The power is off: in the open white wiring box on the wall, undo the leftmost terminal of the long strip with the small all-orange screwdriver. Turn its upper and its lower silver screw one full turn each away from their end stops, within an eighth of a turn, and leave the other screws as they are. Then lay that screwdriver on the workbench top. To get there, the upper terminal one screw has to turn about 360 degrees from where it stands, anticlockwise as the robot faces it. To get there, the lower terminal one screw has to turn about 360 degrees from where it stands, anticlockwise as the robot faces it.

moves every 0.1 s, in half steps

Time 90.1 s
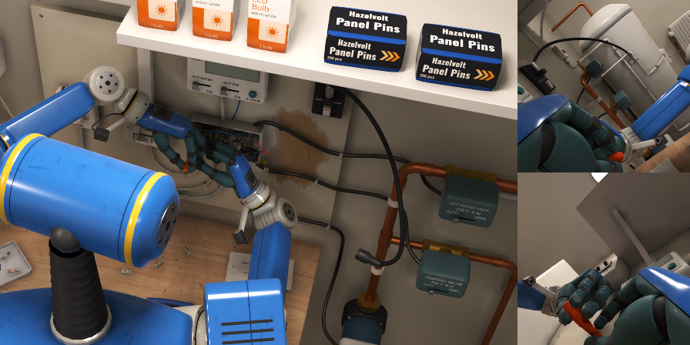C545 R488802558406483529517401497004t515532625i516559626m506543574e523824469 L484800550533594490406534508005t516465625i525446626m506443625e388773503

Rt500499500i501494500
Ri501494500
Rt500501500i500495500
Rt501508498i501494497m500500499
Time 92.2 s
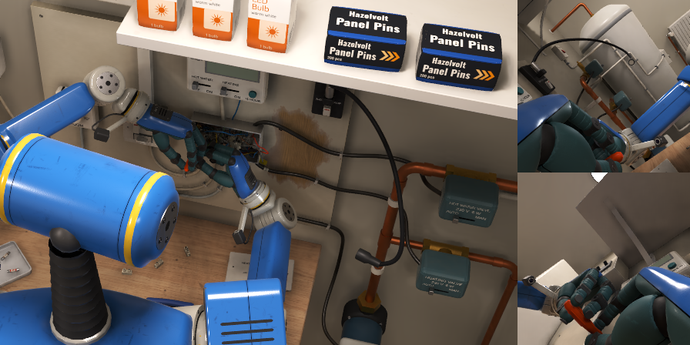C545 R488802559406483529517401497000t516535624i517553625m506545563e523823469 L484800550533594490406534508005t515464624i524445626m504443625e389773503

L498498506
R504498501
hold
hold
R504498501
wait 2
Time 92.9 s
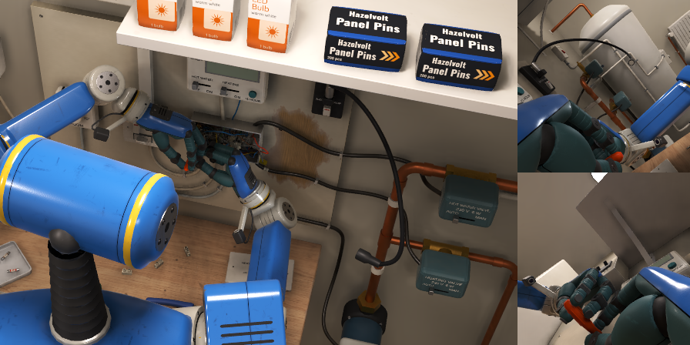C545 R487802559406483529517401497000t516535624i517553625m506545563e523823470 L484800550533594490406534509005t515464624i524445626m504443625e389773503

R504498501500500496500 L500500506500498496500
R505496504499500491500 L497500507499498491500
R505496504498500488500 L497500507498498488500
R504496506498500488500 L497500507498498488500
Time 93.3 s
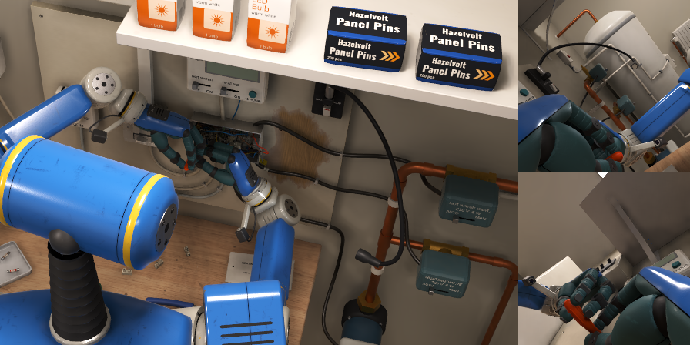C545 R487802559405488529512401497000t516535624i517553625m506545563e524823470 L484800550538592489408539508005t515464624i524445626m504443625e388776502

R504496506496500488500 L498502510498500488500
R506496507496500488500e521496502 L498502510498500488500
R506498507e518496503
hold
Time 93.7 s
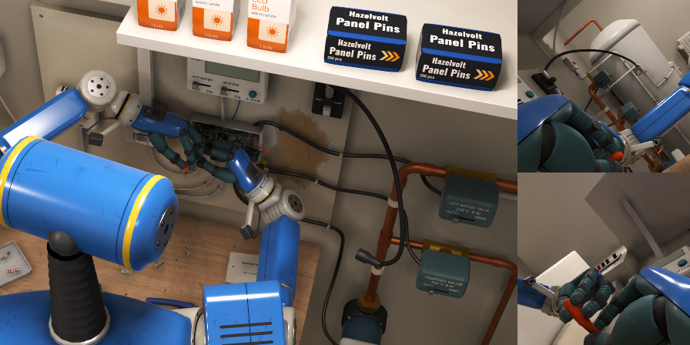C545 R488801559404495529505400499000t517535624i517553625m506545563e527823469 L484800550544589488411545508005t515464624i524445626m504443625e388779502

R504500506500502500500
hold
hold
R506498507499500493500 L498500510500498494500
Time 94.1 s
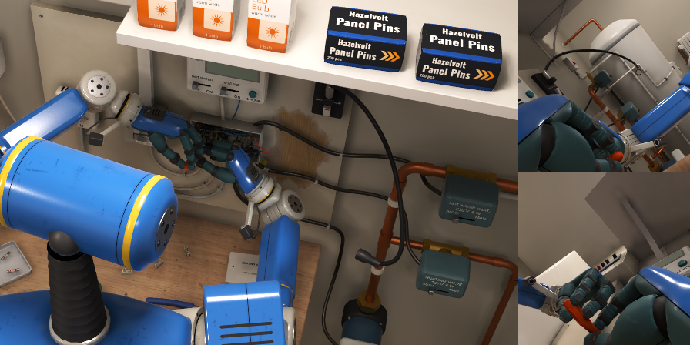C545 R487801559404495529505400499000t517535624i517553625m506545563e528823469 L484800550544589488411545508005t515464624i524445626m504443625e388779502

R505498509496500488500 L498502510498498488500t500471487i497516493m501515492
R505498509495502485500 L498502510498498484500
R505498509497502486500 L498504510497498486500
L498502510497498490500
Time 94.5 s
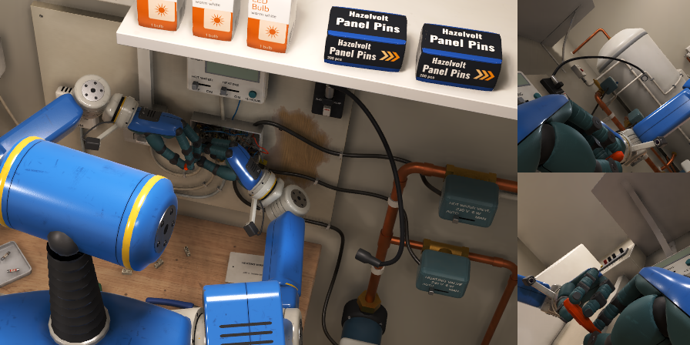C545 R487801559404504529496400500000t517534624i517553625m506545563e530823468 L484800550552584487415553506005t515464624i526445626m505443625e388782500

R506500507498500495500
L501502509501500498500
hold
hold
Rt500528488i504475487 L501500507i494517493m500515492
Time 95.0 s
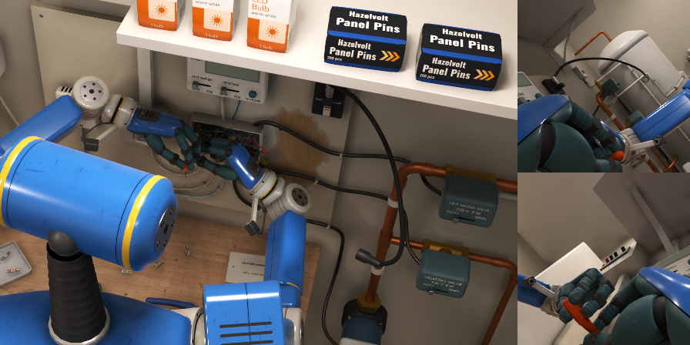C545 R487801559404505529495400501000t517534624i517553625m506545563e531823468 L484800551553584486416554507005t515464624i526445626m505443625e388783500

hold
hold
R506498507500502496500 L501500507500500496500i494518492m498513493
R506498507497502490500 L501500507497500490500
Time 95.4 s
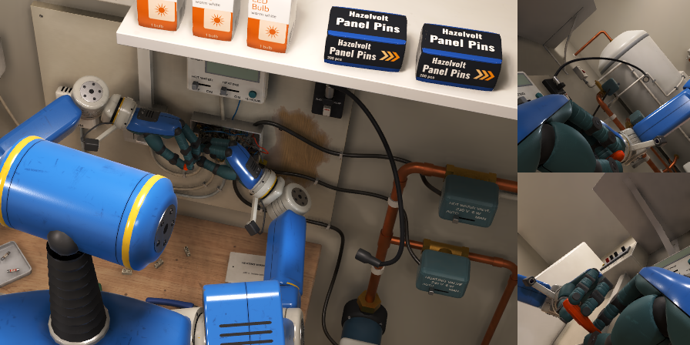C545 R487801559404506529494400501000t517534624i517553625m506545563e531823468 L484800551553584486416554506004t516464624i528446626m508443625e388784500

R508496507496502488500 L500502506497500486500
R508498507496500488500 L500502504499500487500
R508498507 L502502505499500491500t499471487i490518492
hold
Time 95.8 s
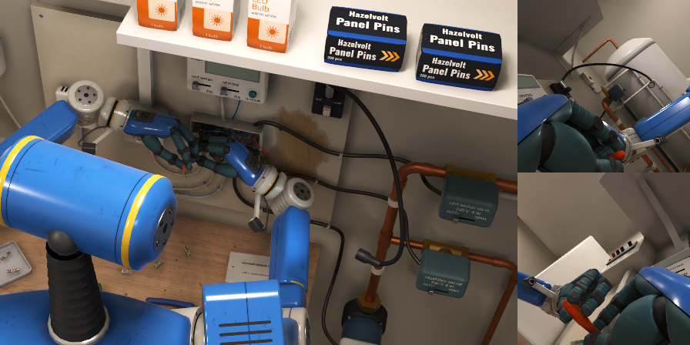C545 R487801559405514528487401503000t517535624i517553625m506545563e534822468 L483800551559579485421561505005t517463624i526445626m509443626e388787499

R508500507500502500500
Lt500473488i502517493
L500502511
R505500509 Li501518493m497514492
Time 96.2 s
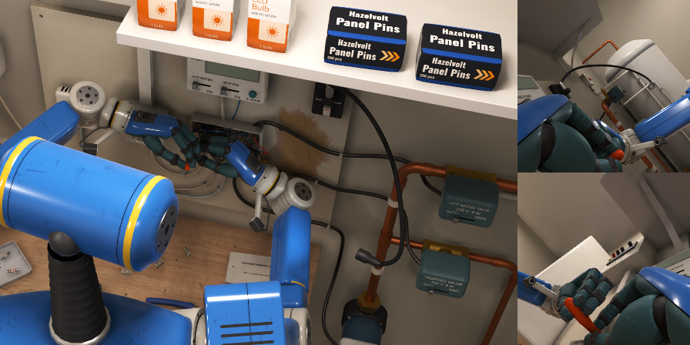C545 R487801559405514529487401502000t517535624i517553625m506545563e534822468 L484800551560579485421561506005t516463624i521444627m508442626e388787499

hold
R508498507499502497500 L500502506499498497500
R507498509499502493500 L499502508499498493500i496518492m500516491
R505498509498502488500 L499504508498500488500
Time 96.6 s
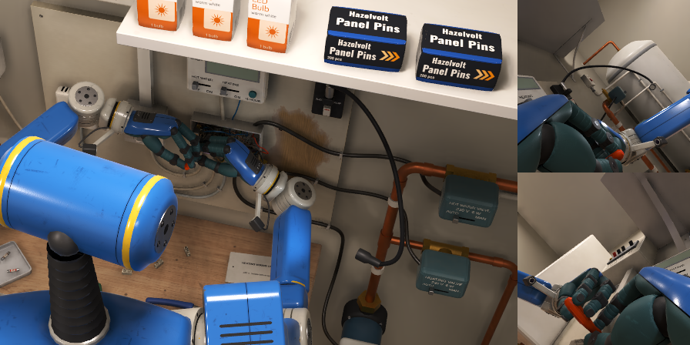C545 R487801559405515529485401503000t517535624i517553625m506545563e534822468 L484800551561578485422562505005t516463624i523444627m506442626e388788498

R505496509496500488500 L498504510497500486500
R507498509496500490500 Lt498474488m497515492
R507498509 L499504508498498495500
hold
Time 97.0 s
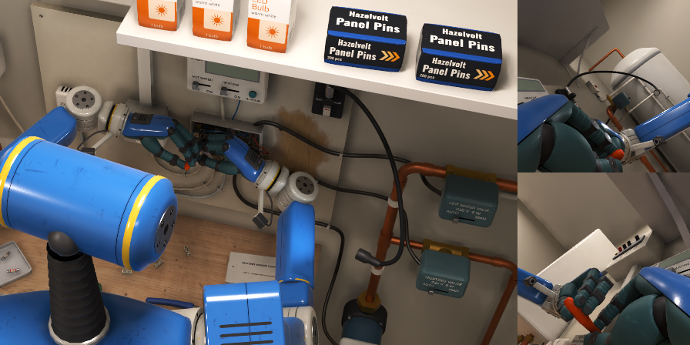C545 R487801559407522528478402505000t517535624i517553625m506545563e537821468 L484800551566574483426567504005t516462624i521443627m508442626e389790498

R505500509500502500500 L501502509
hold
hold
R507500509500502504500t499528488 L501502509501498503500t498475489m497516491
R507502509501502509500 L501500509503498508500
